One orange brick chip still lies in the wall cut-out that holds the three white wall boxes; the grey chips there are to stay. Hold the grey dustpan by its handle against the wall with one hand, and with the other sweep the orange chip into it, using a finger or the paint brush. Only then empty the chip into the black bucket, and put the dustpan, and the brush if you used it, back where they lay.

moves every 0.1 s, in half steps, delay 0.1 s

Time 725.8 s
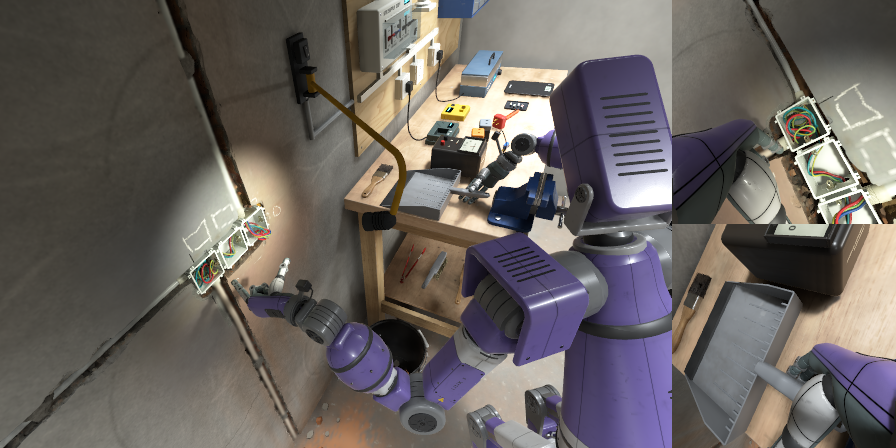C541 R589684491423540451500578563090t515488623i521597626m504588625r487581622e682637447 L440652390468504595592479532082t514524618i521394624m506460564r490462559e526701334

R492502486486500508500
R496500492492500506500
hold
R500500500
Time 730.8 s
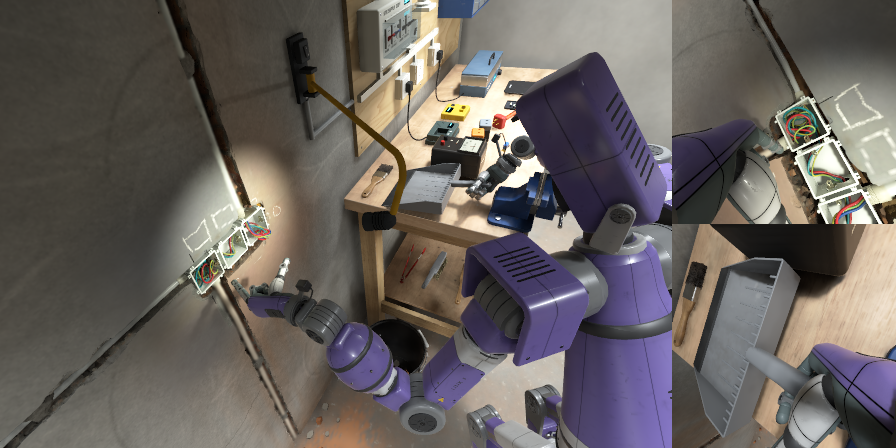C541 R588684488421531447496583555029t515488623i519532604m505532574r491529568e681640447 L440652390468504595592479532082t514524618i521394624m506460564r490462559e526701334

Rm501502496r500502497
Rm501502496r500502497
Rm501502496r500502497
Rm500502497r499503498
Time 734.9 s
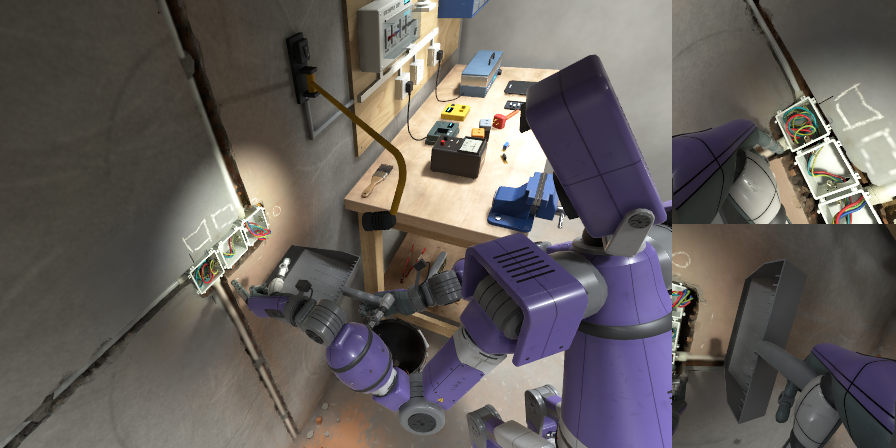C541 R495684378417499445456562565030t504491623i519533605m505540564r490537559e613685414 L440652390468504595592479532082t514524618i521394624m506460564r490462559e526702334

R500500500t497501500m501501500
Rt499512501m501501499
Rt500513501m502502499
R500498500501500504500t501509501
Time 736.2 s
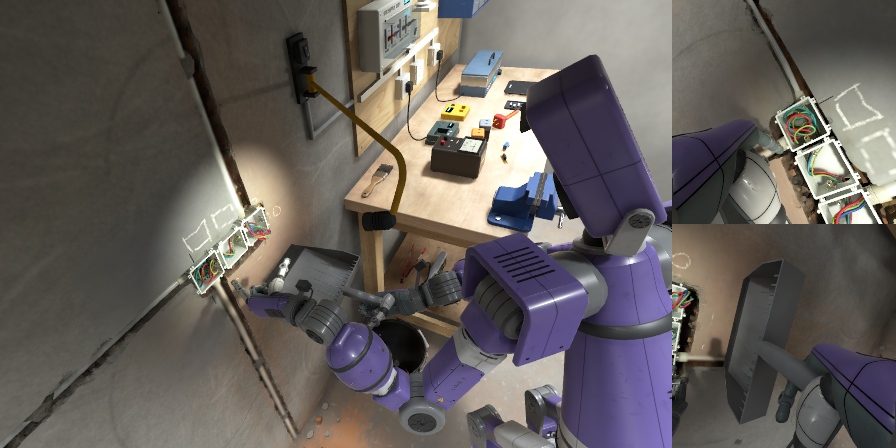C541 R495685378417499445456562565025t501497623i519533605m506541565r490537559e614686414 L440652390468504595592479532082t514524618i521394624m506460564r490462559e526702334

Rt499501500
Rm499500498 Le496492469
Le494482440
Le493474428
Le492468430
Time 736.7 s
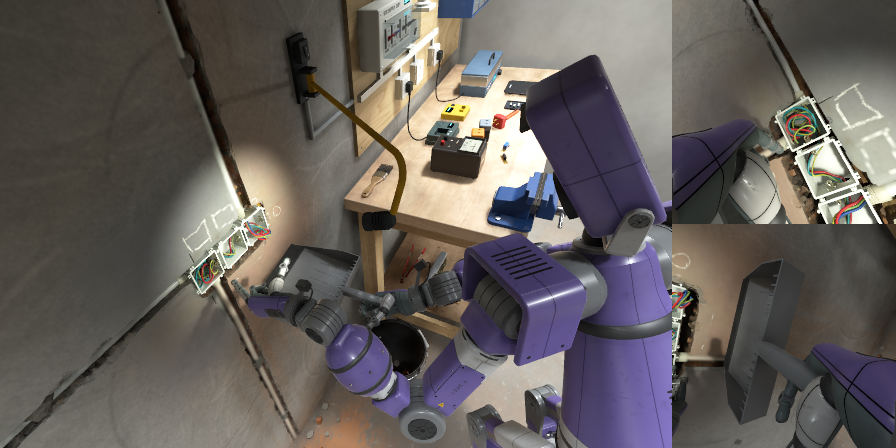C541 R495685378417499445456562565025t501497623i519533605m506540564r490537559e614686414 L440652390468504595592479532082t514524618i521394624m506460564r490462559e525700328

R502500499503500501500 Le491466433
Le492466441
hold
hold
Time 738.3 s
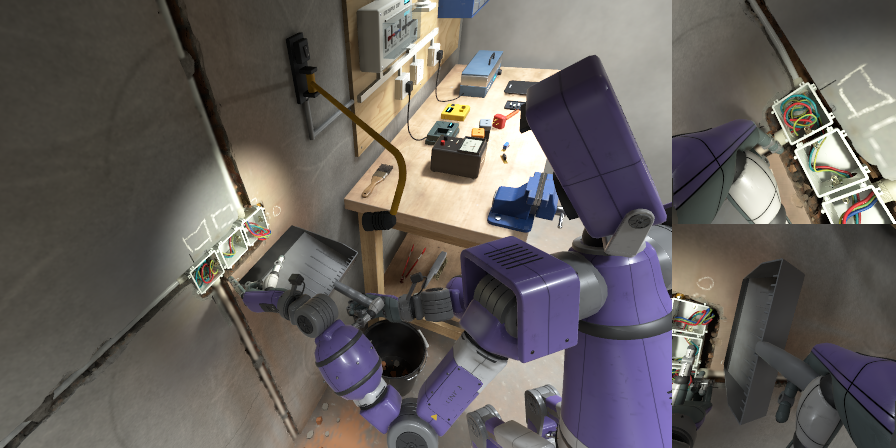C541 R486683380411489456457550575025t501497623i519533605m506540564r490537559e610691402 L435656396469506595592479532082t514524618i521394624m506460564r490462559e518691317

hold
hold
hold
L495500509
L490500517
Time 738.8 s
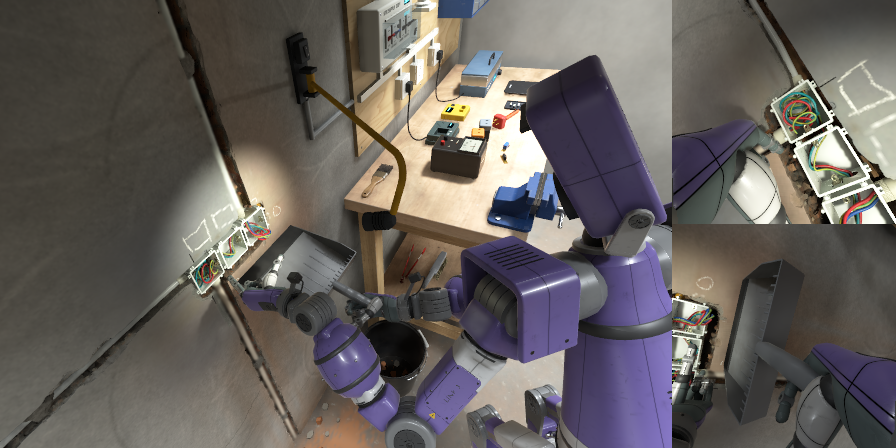C541 R486683380411489456457550575024t501497623i519533605m506540564r490537559e609690401 L434656397469507595592479532082t514524618i521394624m506460564r490462559e518691317

L484500526
L482500526
L484500526
L488500520
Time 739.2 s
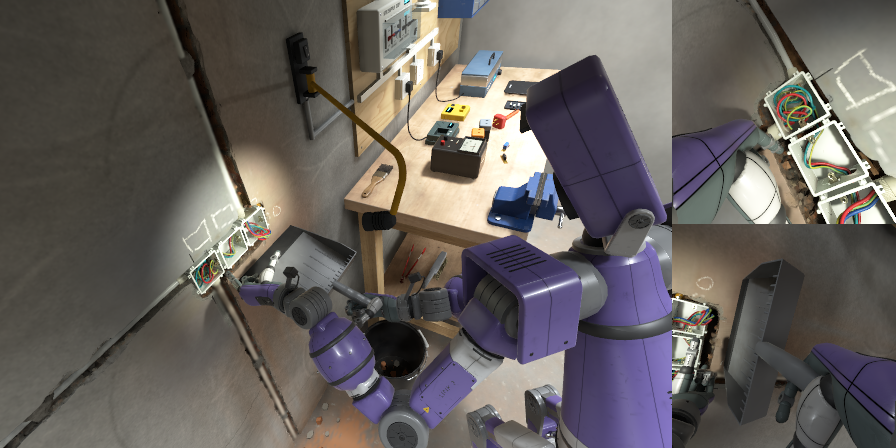C541 R486683380411489456457550575024t501497623i519533605m506540564r490537559e609690401 L432656402469507595592479532082t514524618i521394624m506460564r490462559e515690321

L493500514
L497500508
L502500506
L507500506
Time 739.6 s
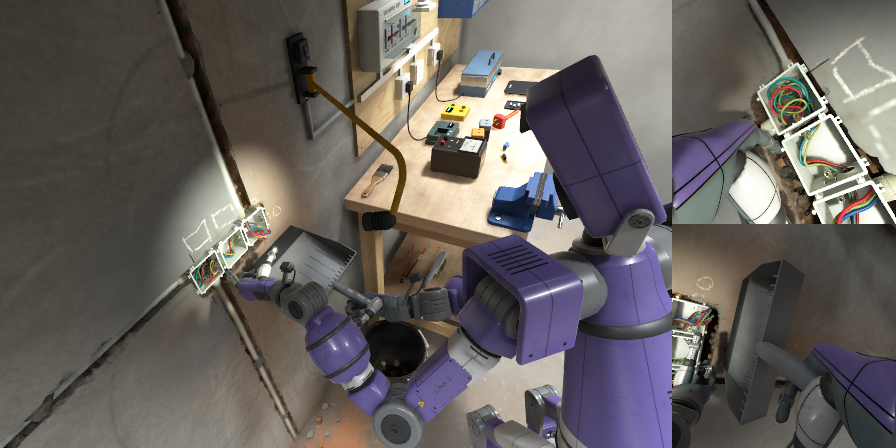C541 R486683380411489456457550575024t501497623i519533605m506540564r490537559e609690401 L430656405469507595592479532082t514524618i521394624m506460564r490462559e513690324

L509500507500502500500e500498496
L511500506
L512500504500502500500
L513502501500502500500
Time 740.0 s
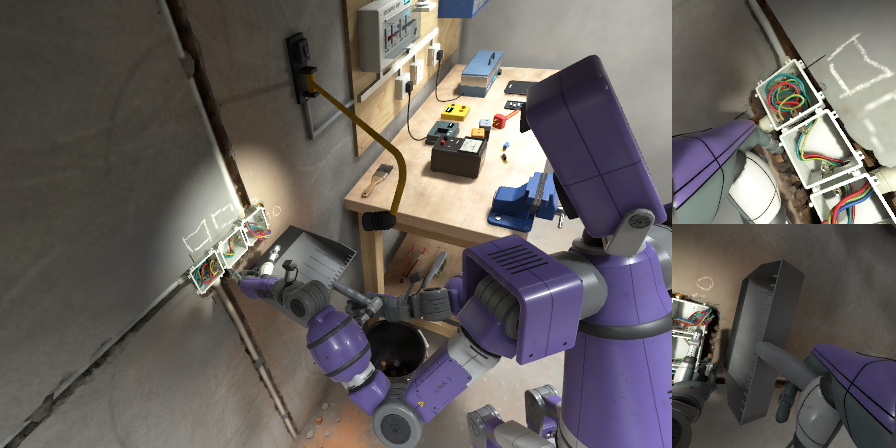C541 R486683380411489456457550575024t501497623i519533605m506540564r490537559e609690401 L431656406469507595593479531082t514524618i521394624m506460564r490462559e513690323

L513504501500504500500
L513506499500506500500
L514506497
L517502495500504500500
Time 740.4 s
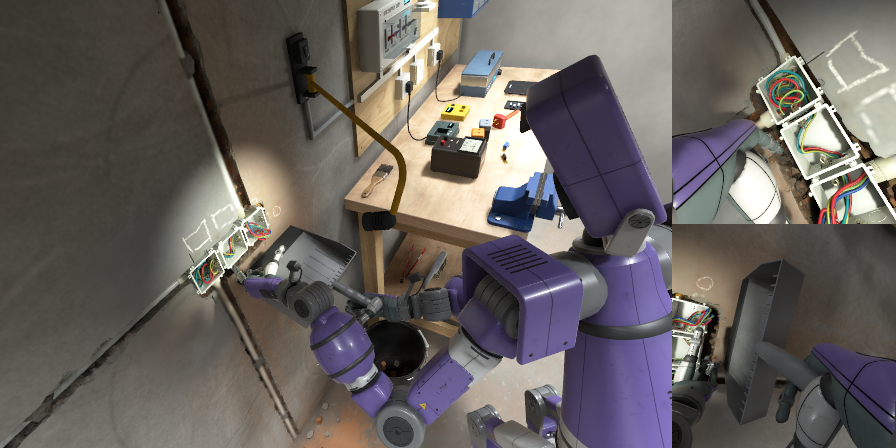C541 R486683380411489456457550575024t501497623i519533605m506540564r490537559e609690401 L434657407472507596593479529082t514524618i521394624m506460564r490462559e514690322

L517498495498506501500
L516494492498506501500
L513486480500506500500
L512478465502508499500
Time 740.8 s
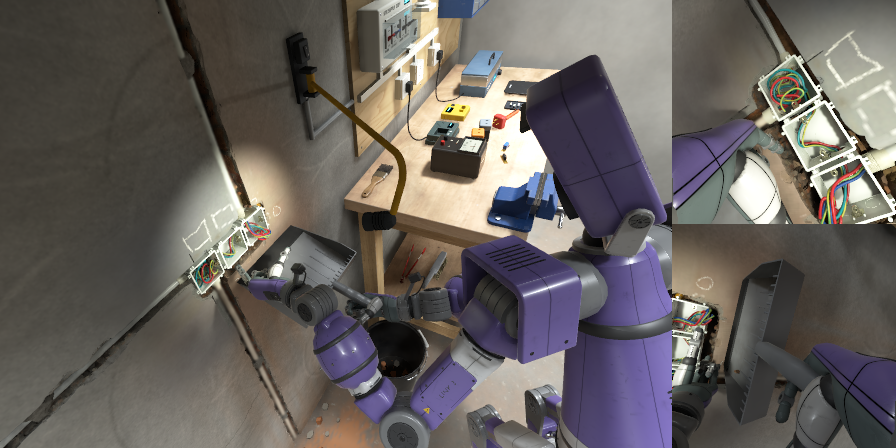C541 R486683380411489456457550575024t501497623i519533605m506540564r490537559e609690401 L438657405475508597594480526082t514524618i521394624m506460564r490462559e516690319

L509474451
L506474439501500502500e515486455
L504476423503494501500
L502478411503490501500
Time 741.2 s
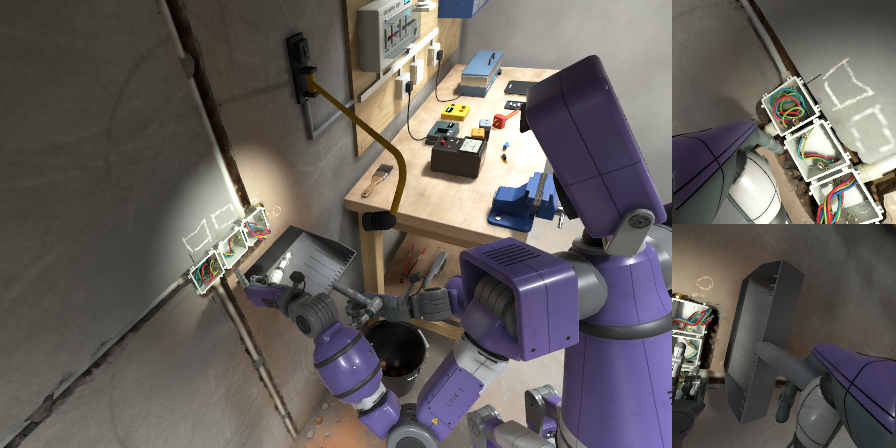C541 R486683380411489456457550575024t501497623i519533605m506540564r490537559e609690401 L440652396478507597595480523082t514524618i521394624m506460564r490462559e518687311

R500498500 L502480407503488501500
L502482413503488501500
L501484431503490501500
L500488451503492501500
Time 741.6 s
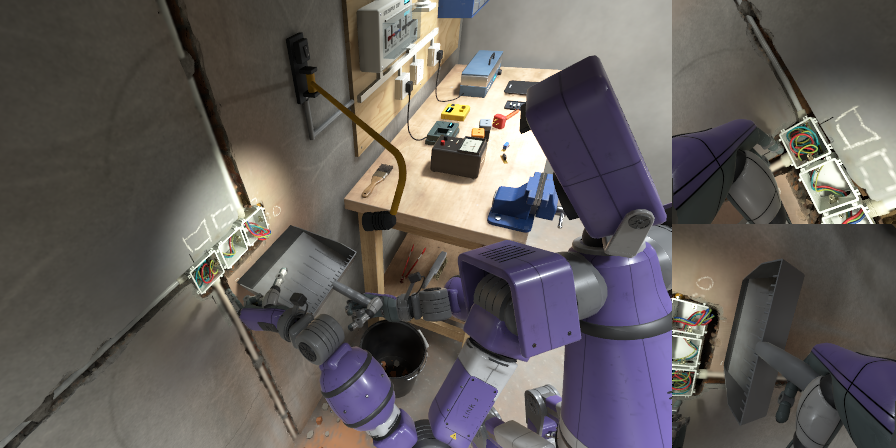C541 R486683380411489456457550575024t501497623i519533605m506540564r490537559e609690401 L440647377471505595593480530082t514524618i521394624m506460564r490462559e525688304

L500494474
Le505496491
hold
hold
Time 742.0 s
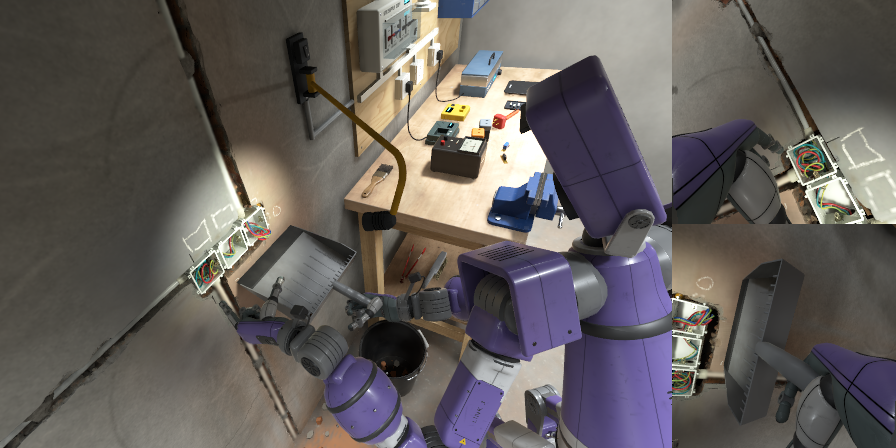C541 R486683380411489456457550575024t501497623i519533605m506540564r490537559e609690401 L440646370467504594592480533082t514524618i521394624m506460564r490462559e528688302

R522506489503504503500 Lt501482507i500505501m500501518r500503516
R546514480504508505500 Lt501487505i500501500m499472554r499483552
R570528477505510507500e565564453 Lt501492503i500498499m498439557r498434560
R581540483507512508500 Lm499440536
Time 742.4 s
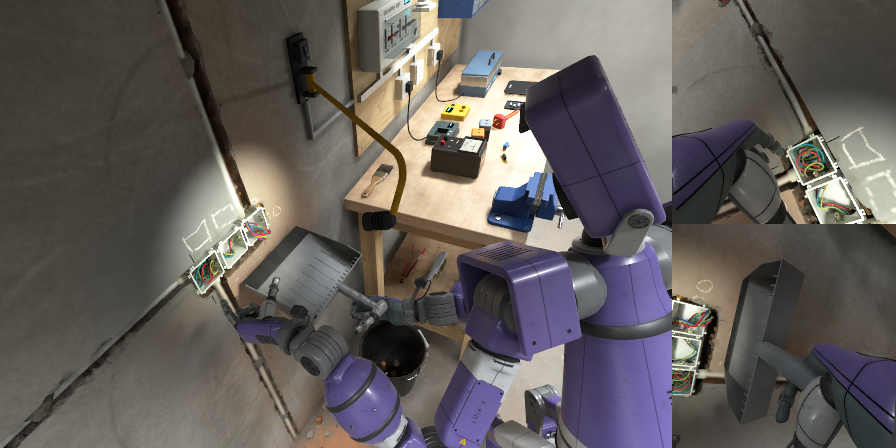C541 R490685378410489458459549577024t501497623i519533605m506540564r490537559e613695399 L440646371467504594592480533069t515513623i521398625m505460589r490466582e528687301

R590552493508512510500 Lm500463508r499452509
R590554499509510512500e598550459 Lm500484500r500483498
R587556502507510512500e598540459 Lr500493499
R581552503506510510500e594532444
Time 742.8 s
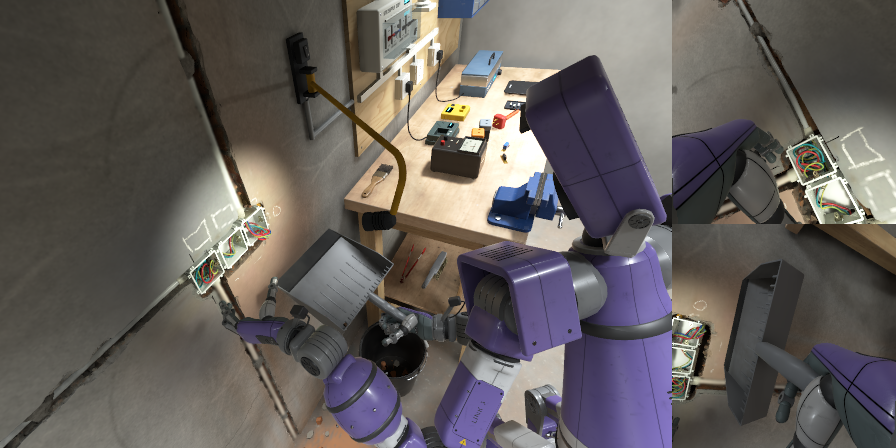C541 R508695377407486465463544582025t501497623i519533605m506540564r490537559e632707389 L440646371467504594592480533096t515512623i521394624m504398626r488397622e527687301

R565544502506508509500e580524430
R548530502507506508500e560514429
R527516502e532506455
R509504501e512502480
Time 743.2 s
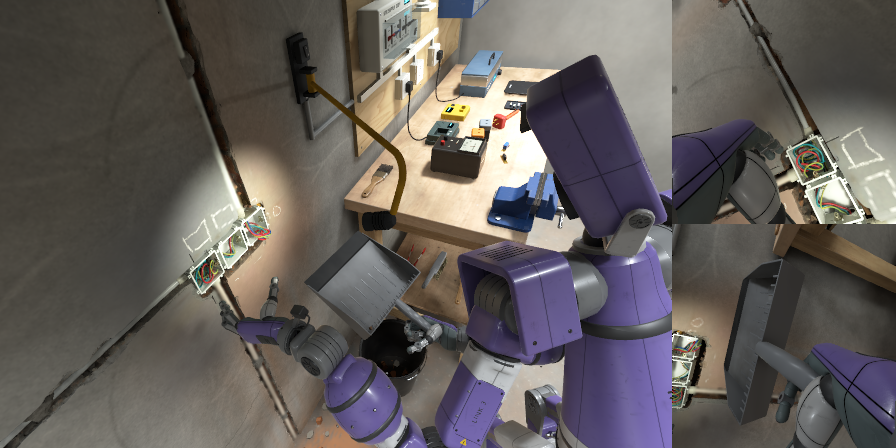C541 R522704377406482470466539585025t501497623i519533605m506540564r490537559e648712377 L440646371467504594592480533096t515512623i521394624m504394626r488393622e528687301

Re500500494
hold
L500500500
hold
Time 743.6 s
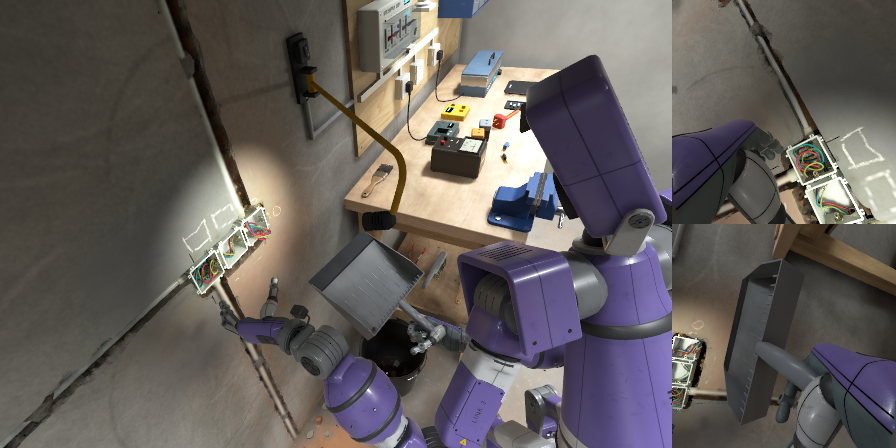C541 R523705377406482471466538586025t501497623i519533605m506540564r490537559e650713374 L440646371467504594592480533096t515512623i521394624m504394626r488393622e528687301

hold
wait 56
E491502
E468509
E435519
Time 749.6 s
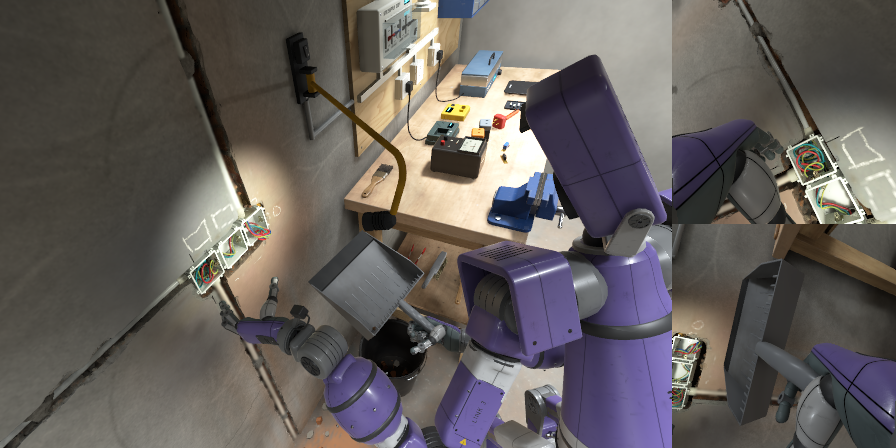C541 R523705377406482471466538586025t501497623i519533605m506540564r490537559e650713374 L440646371467504594592480533096t515512623i521394624m504394625r488393622e528687301

E403529
E385534
E388533
E411527
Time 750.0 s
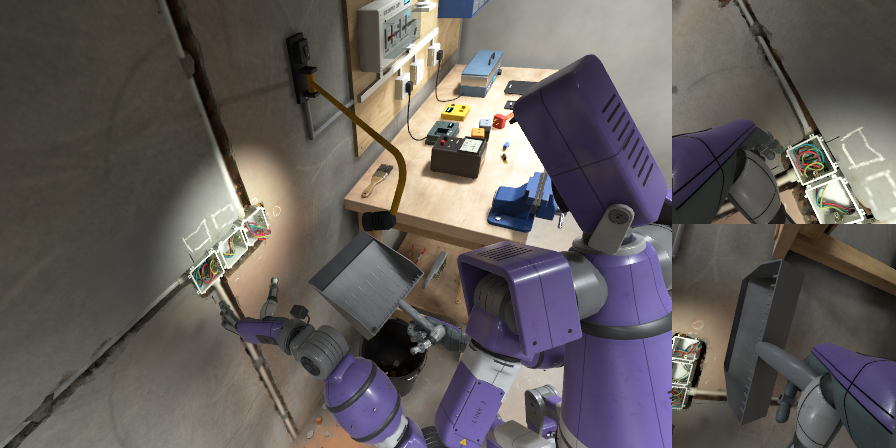C541 R523705377406482471466538586025t501497623i519533605m506540564r490537559e650713374 L440646371467504594592480533096t515512623i521394624m504394626r488393622e528687301

hold
hold
hold
hold
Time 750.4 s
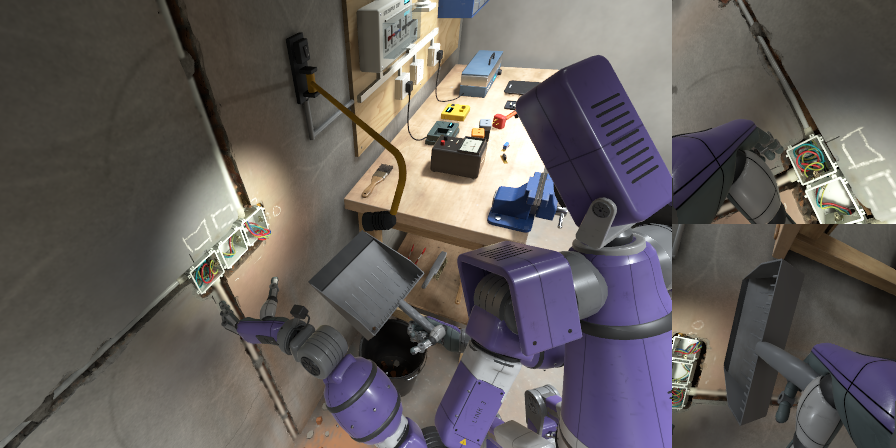C541 R523705377406482471466538586025t501497623i519533605m506540564r490537559e650713374 L440646371467504594592480533096t515512623i521394624m504394625r488393622e528687301

hold
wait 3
R517514506496502495500e516502493
R536530515490504487500e534502486
R554544524484508481500e551502478
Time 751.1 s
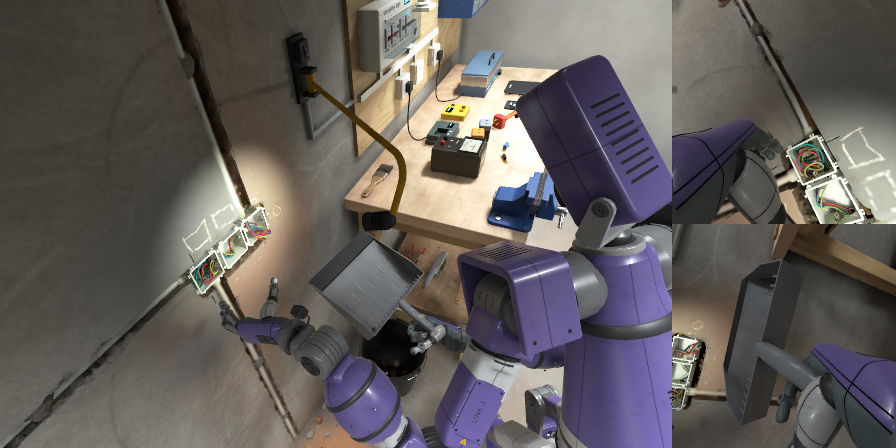C541 R524706378406482471467540585024t501497623i519533605m506540564r490537559e651713374 L440646371467504594592480533096t515512623i521394624m504394625r488393622e528687301

R559550529480510479500e556500471
R561558535480510476500e552498473
R559562538478510475500e547496489
R552568534477512476500
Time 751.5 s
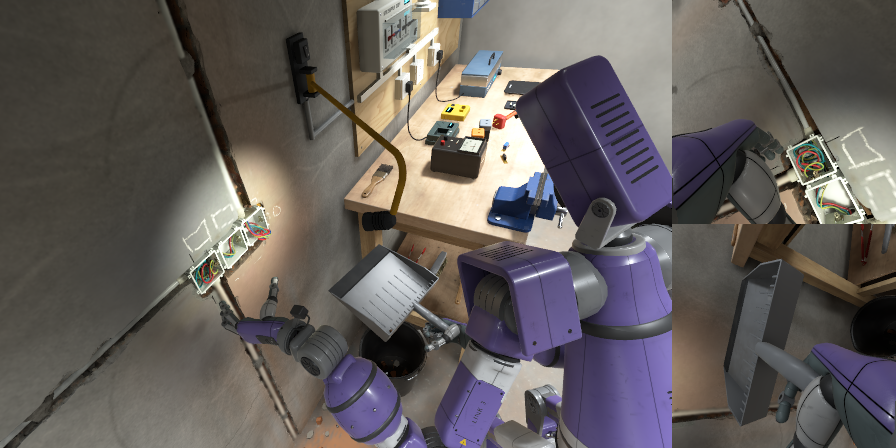C541 R536717384402495479480557580025t501497623i519533605m506540564r490537559e662713370 L440646371467504594592480533096t515512623i521394624m504394625r488393622e528687301

R546578528479514477500
R541590518479518480500e516498482
R533596508481520481500e503498469
R524600499483520485500e491498461
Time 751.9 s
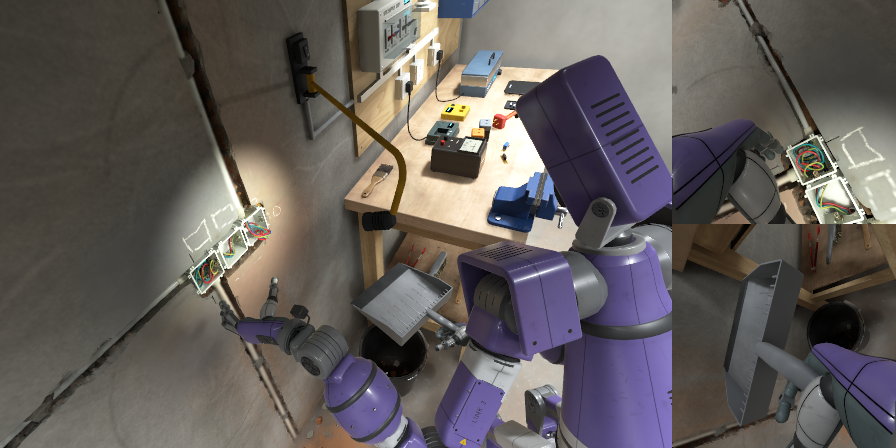C541 R546734390401508488498572569025t501497623i519533605m506540564r490537559e668712368 L440646371467504594592480533096t515512623i521394624m504394625r488393622e528687301

R517600492486522489500e481496455
R515602488487522490500
R512600488487522490500
R505590496482518487500e460500485
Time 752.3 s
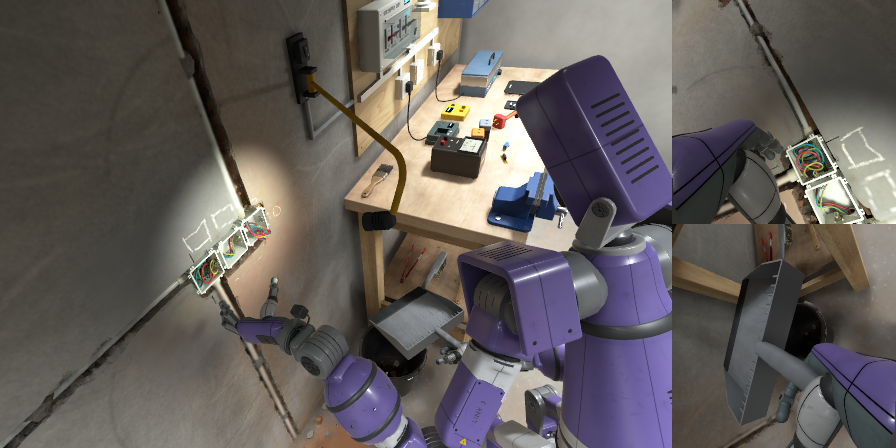C541 R550756390401517502515580558025t501497623i519533605m506540564r490537559e664711359 L440646371467504594592480533096t515512623i521394624m504394625r488393622e528687301

R500576507477514484500
R493550524474510482500
R487526532471504482500e466506540
R480504540472500485500e467506550
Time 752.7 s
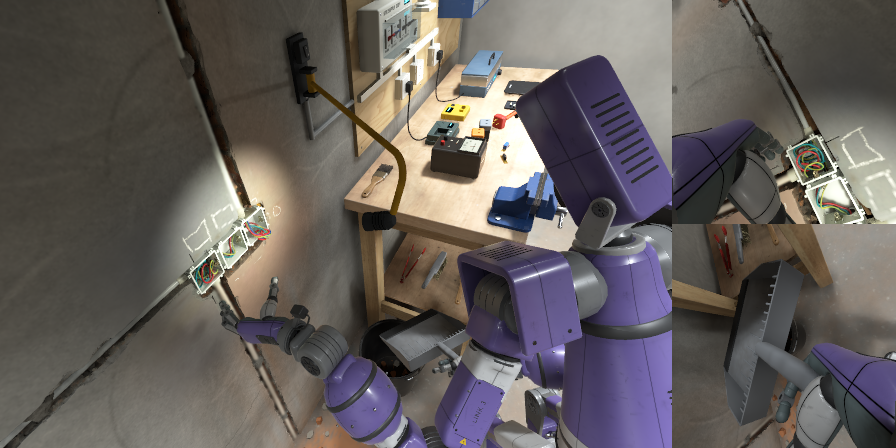C541 R551773391404528509529586541025t501497623i519533605m506540564r490537559e656712360 L440646371467504594592480533096t515512623i521394624m504394625r488393622e528687301

R478494543472498485500
R477486545474498484500
R477482545473498486500e462496570
R478484540477498488500e467492576
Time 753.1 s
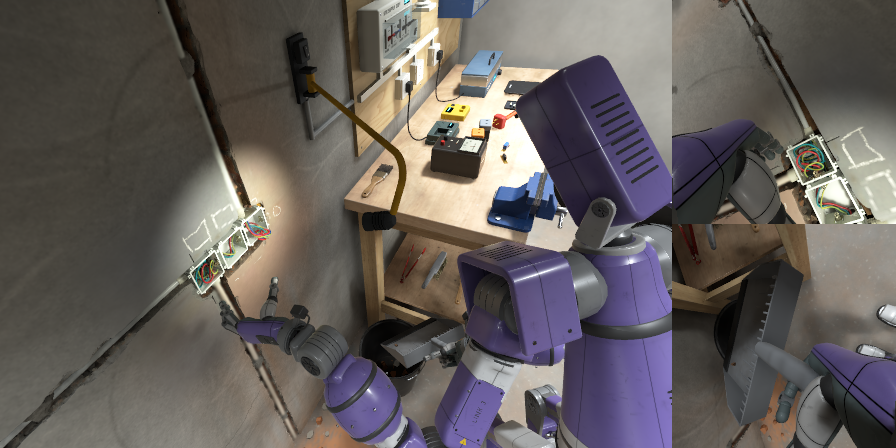C541 R547773399408539502539590522025t501497623i519533605m506540564r490537559e649713371 L440646371467504594592480533096t515512623i521394624m504394625r488393622e528687301

R485488533485498491500e474492569
R492494516494500494500e486494538
Re494498513
R500500500500500500500m499500500
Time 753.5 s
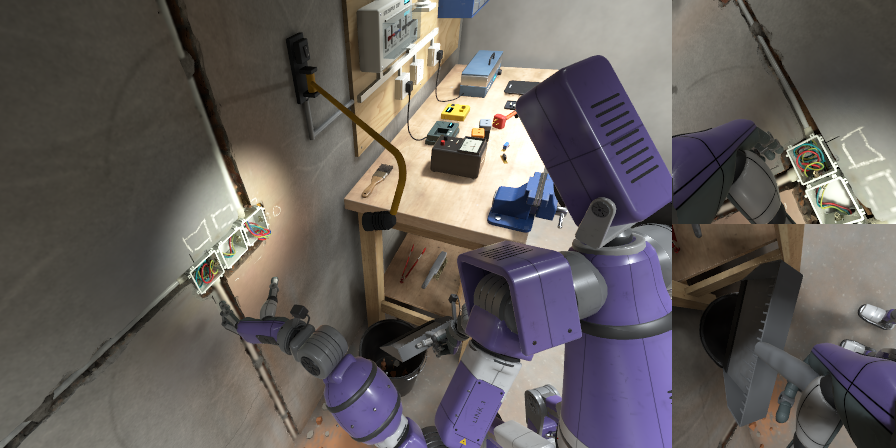C541 R543771406411545496544589511024t501497623i519533605m506540564r490537559e644711384 L440646371467504594592480533096t515512623i521394624m504394625r488393622e528687301

Rt499504500
Rt500506500m499500501
Rt500506500
Rt499505500m501500501
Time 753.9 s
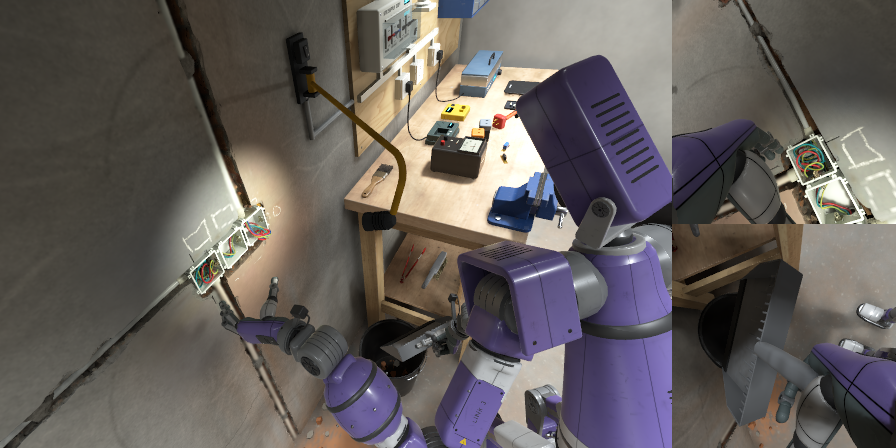C541 R543771406411545495544589510022t501500623i519533605m505540564r490537559e644711385 L440646371467504594592480533096t515512623i521394624m504394625r488393622e528687301

Rt498504499m501500500
hold
hold
hold
hold
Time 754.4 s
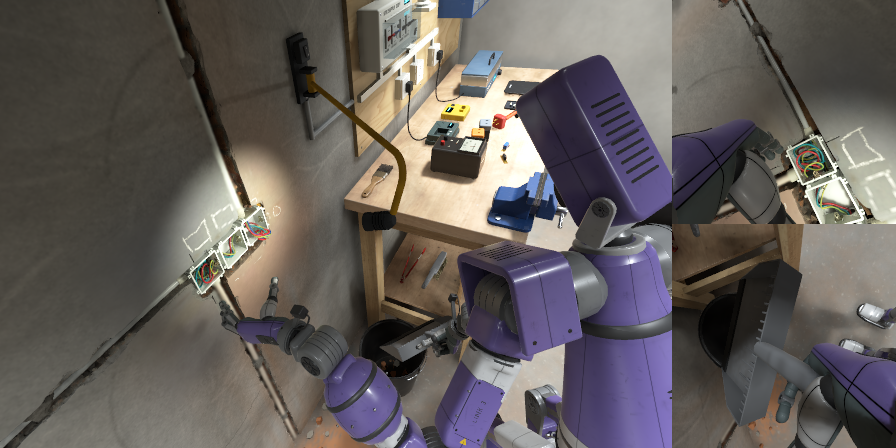C541 R543771406411545495544589510016t500505622i519533605m506540565r490537559e644711385 L440646371467504594592480533096t515512623i521394624m504394625r488393622e528687301

R502498501501500498500
hold
R500498500503500499500
hold
hold
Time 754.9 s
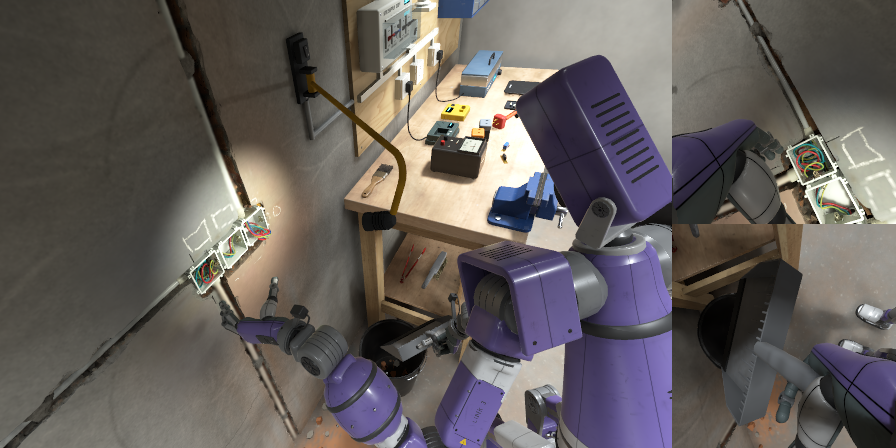C541 R543771406411545495545589510016t500505622i519533605m506540565r490537559e644711385 L440646371467504594592480533096t515512623i521394624m504394625r488393622e528687301

R500500500
hold
hold
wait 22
R502476501503498502500
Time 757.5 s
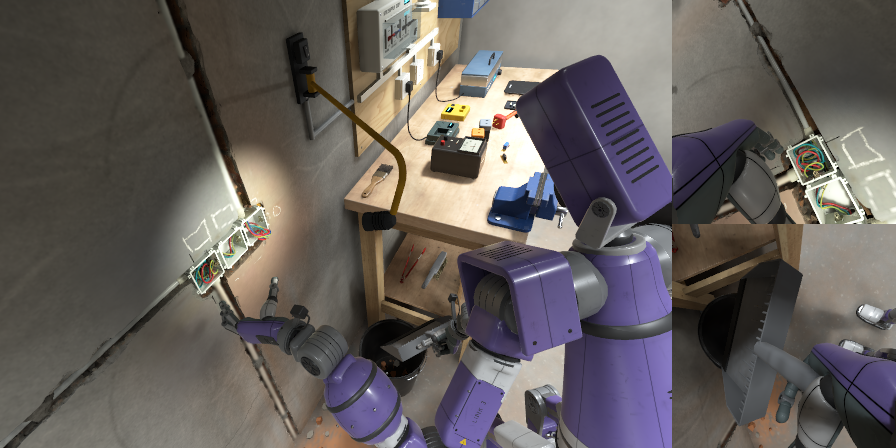C541 R543771406411545496545589510016t500505622i519533605m506540565r490537559e644711385 L440646371467504594592480533096t515512623i521394624m504394625r488393622e528687301

R503448502506496506500
R510426504510490513500
R514420504516484519500e554504512
R516418505522482525500e559502518
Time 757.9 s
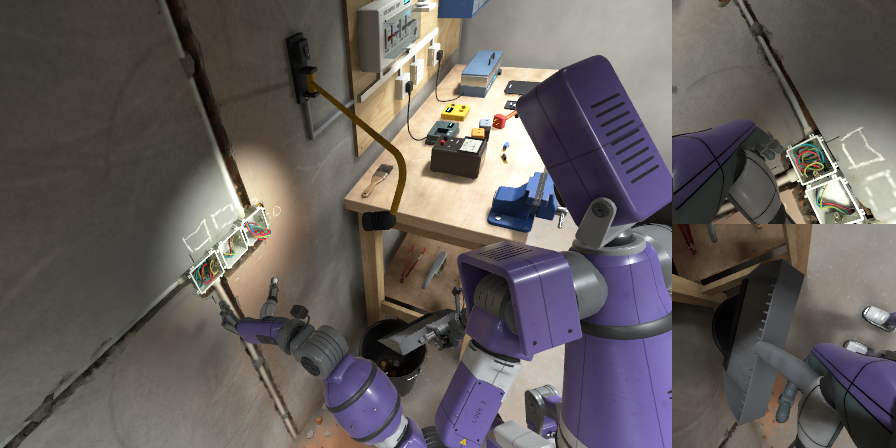C541 R545759406409540493538591516016t500505622i519533605m506540565r490537559e648711385 L440646371467504594592480533096t515512623i521394624m504394625r488393622e528687301

R517424503524482526500
R518430502522482525500
R520432503525482525500
R520432503525482525500e556490520
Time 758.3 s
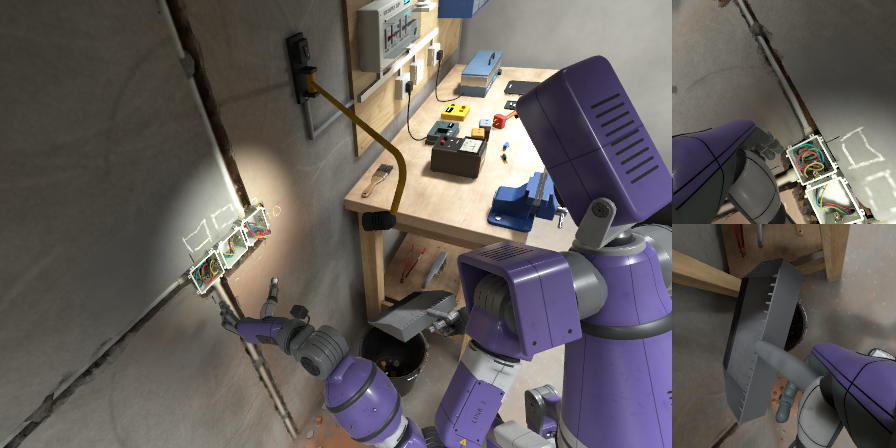C541 R548743407404525486519592534017t500505622i519533605m506540565r490537559e660711388 L440646371467504594592480533096t515512623i521394624m504394625r488393622e528687301

R522432502526482526500e555488525
R522432502525482525500
R524432503526484523500
R526428504528484524500m500500499
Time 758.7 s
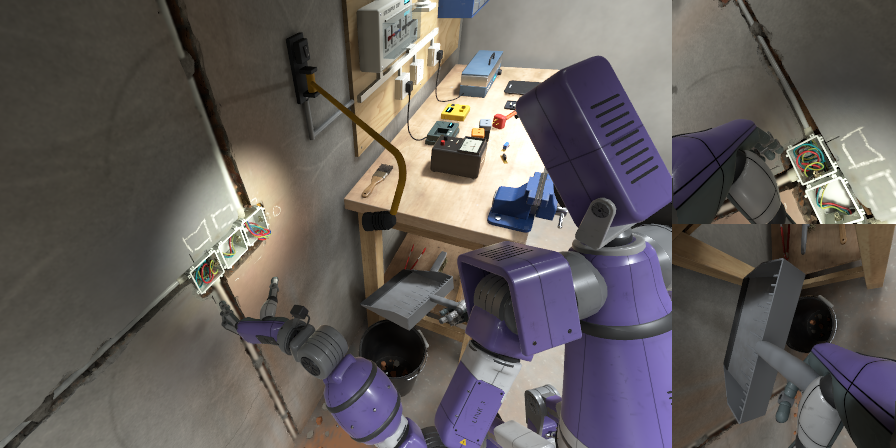C541 R553729407404512477498586551017t500505622i519533605m506540565r490537559e671709392 L440646371467504594592480533096t515512623i521394624m504394625r488393622e527687301

R526426507528484524500t499502500m500500498e550476529
R530418509530484523500t500504499e550470538
R532416513530484523500m499500497
R534410516530484521500t499503499
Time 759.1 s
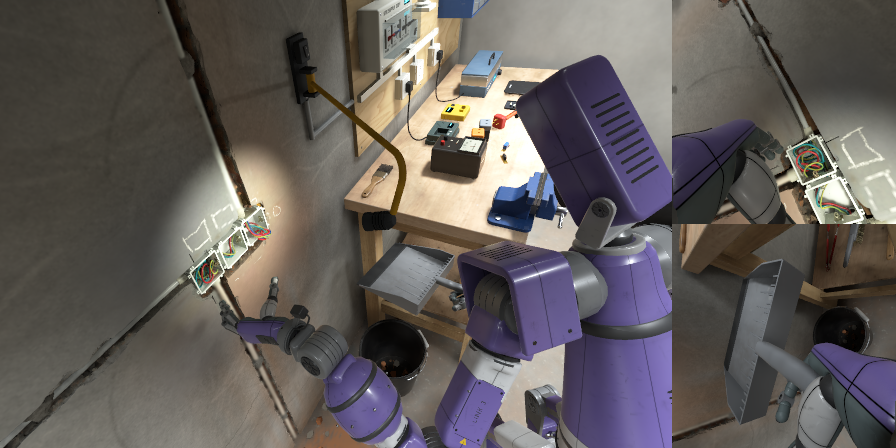C541 R559712408406503467480572566015t501507621i519533605m506540564r490537559e681704398 L440646371467504594592480533096t515512623i521394624m504394625r488393622e528687301

R537406523528486520500t499502499
R538406530526488516500m500501500
R538406537523490512500e541438563
R536408548519492507500e540426569
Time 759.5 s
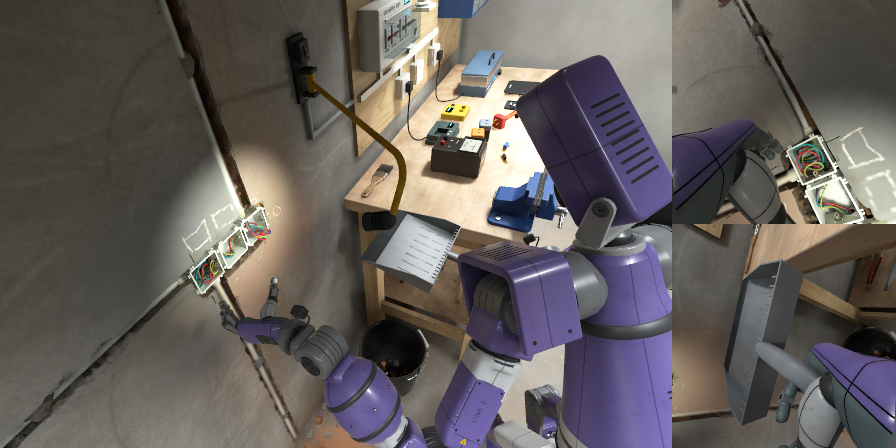C541 R567693413409499459466556575013t500509620i519533605m505540563r490537559e691696407 L440646371467504594592480533096t515512623i521394624m504394625r488393622e528687301

R535414557515494502500e538416568
R534422568508496498500m501500501
R531428575503496495500t500504499
R528438585501498491500t500506498m502500501
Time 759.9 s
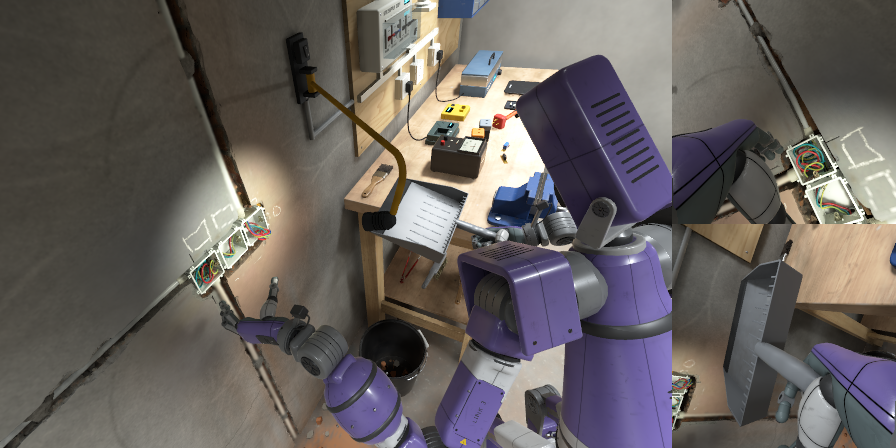C541 R574676425411503455463551578013t500509620i519533605m505540564r490537559e699678422 L440646371467504594592480533096t515512623i521394624m504394625r488393622e528687301

R525444593498500487500t500506498
R522454598492500486500m501500499
R520460601488500485500t499501499m499500499
R518470605486502484500t498501499m498501498
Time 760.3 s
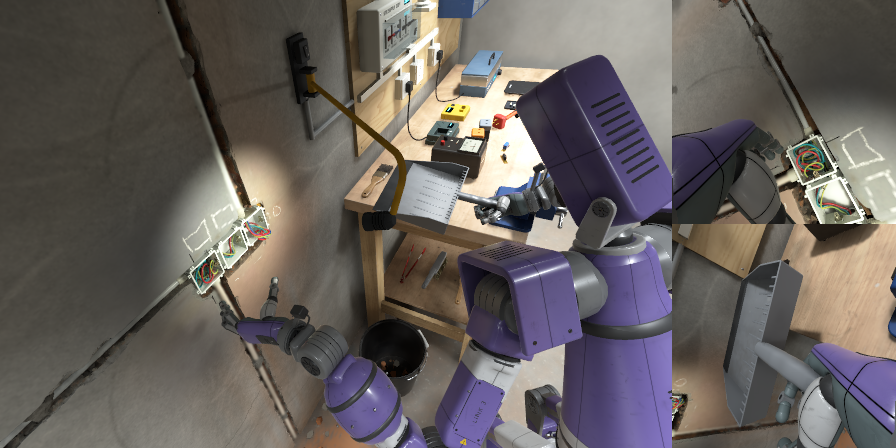C541 R580665444412510454468558575007t502515618i519533605m507540564r490537559e703660431 L440646371467504594592480533096t515512623i521394624m504394625r488393622e528687301

R514478603484502483500
R512486606481502481500
R511492605481500481500
R511504601483500482500
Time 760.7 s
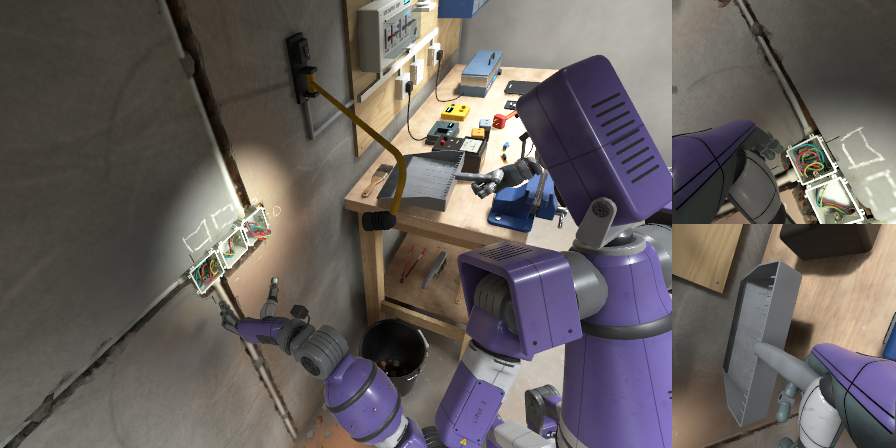C541 R583662466413516453477571566007t500515618i519533605m505541564r490537559e698653437 L440646371467504594592480533096t515512623i521394624m504394625r488393622e528687301

R511512593486502484500
R511520575490502489500e460488523
R510522553494502494500
R506514525
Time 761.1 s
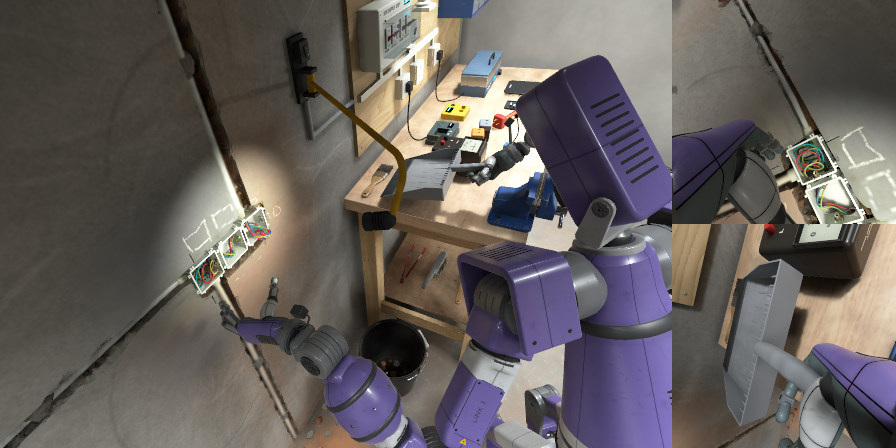C541 R585665484415520451485580558007t500515618i519533605m505541564r490537559e687650443 L440646371467504594592480533096t515512623i521394624m504394625r488393622e528687301

R502504508
hold
hold
hold
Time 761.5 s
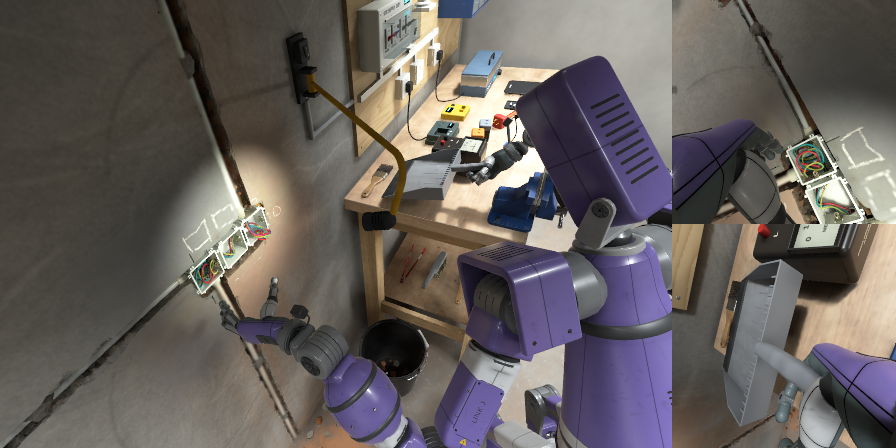C541 R586666486415520451486581558007t500515618i519533605m505541564r490537559e685650444 L440646371467504594592480533096t515512623i521394624m504394625r488393622e527687301

hold
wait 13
Re503482502
Re510462504
Re511448505
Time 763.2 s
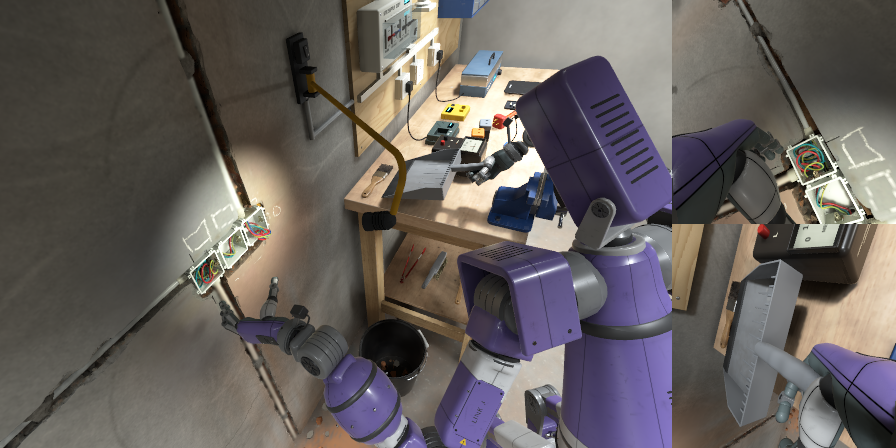C541 R586666486415520452486580558007t500515618i519533605m505541564r490537559e686650444 L440646371467504594592480533096t515512623i521394624m504394625r488393622e527687301

Re510452504
Re505454503
Re507436504
Re507430504
